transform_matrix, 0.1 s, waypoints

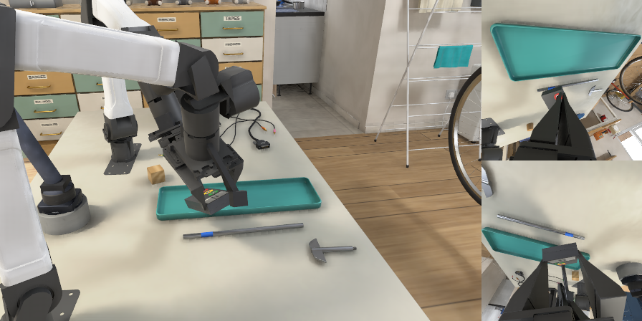R 329 -113 119, -2 38 -92, -85 -49 -18, 54. L 284 31 120, 37 -31 -88, 92 -1 39, 3. Camera 334 -670 477, 6 89 -46, 100 -7 0
right matrix: 0.520 -0.854 -0.021 0.329 -0.785 -0.488 0.381 -0.113 -0.336 -0.182 -0.924 0.119; gripper: 0.054
left matrix: 0.124 0.922 0.366 0.284 0.952 -0.007 -0.306 0.031 -0.279 0.387 -0.879 0.120; gripper: 0.003

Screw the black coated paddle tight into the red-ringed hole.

right matrix: 0.508 -0.861 -0.030 0.329 -0.789 -0.479 0.384 -0.113 -0.345 -0.172 -0.923 0.119; gripper: 0.044
left matrix: 0.508 0.782 0.362 0.300 0.857 -0.416 -0.304 0.027 -0.087 0.465 -0.881 0.128; gripper: 0.000
